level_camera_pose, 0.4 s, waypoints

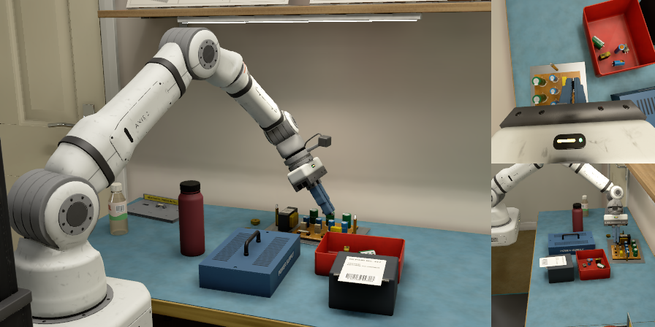R 190 459 1381, 49 84 -24, -45 1 -89, 4. Base. Camera 546, 0 24 97, 100 2 0
R548615595549584476455501411004 B500500500

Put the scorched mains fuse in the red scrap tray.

R548610595549584476455501411000
